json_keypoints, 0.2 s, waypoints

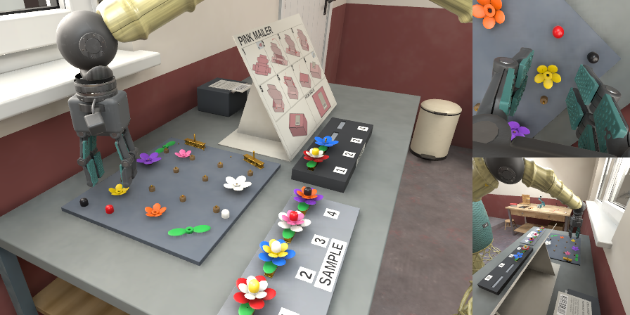R 904 2 64, 0 0 -100, 100 9 0, 51. Base. Camera 594 529 404, 13 -87 -48, -99 -16 1
{"arm": {"points": [904.0, 2.1, 184.3, 868.6, -0.9, 64.4, 938.9, 5.6, 64.2]}, "base": [0.0, 0.0, 0.000]}

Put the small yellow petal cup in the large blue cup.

{"arm": {"points": [904.1, 2.9, 176.0, 871.5, 0.1, 56.1, 935.9, 6.1, 55.9]}}
